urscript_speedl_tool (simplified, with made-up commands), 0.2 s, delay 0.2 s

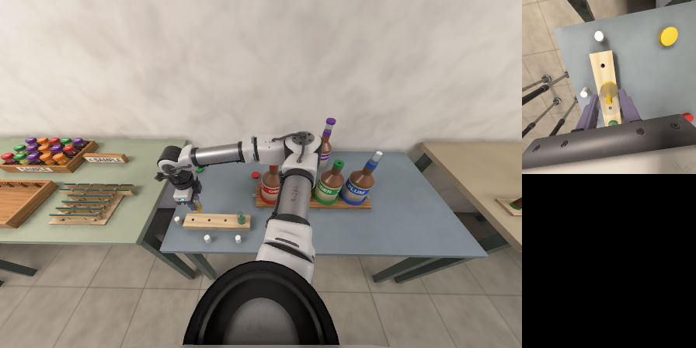R -253 566 364, -1 100 1, -5 -1 100, 35. Base. Head 0 48. Camera 1460, 0 74 67, 100 0 0

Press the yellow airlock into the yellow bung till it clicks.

speedl(in_tool([-0.220, 0.039, -0.108, 0.00, 0.00, 0.00]), a=5)
rq_move(195)
set_base([0.000, 0.000, 0.00])
set_head([0.00, 0.00])
